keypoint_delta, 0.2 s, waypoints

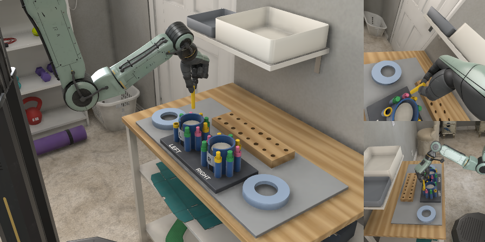R 18 630 1319, 2 100 1, 43 -1 90, 0, tips 20 43 148, 21 71 150, 8 54 76, -14 51 68. Base. Camera 857, -2 51 86, 100 4 0

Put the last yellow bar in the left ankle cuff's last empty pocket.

R457499469499500493494500504t501511496i502489496m500499500r500500500 B500500500
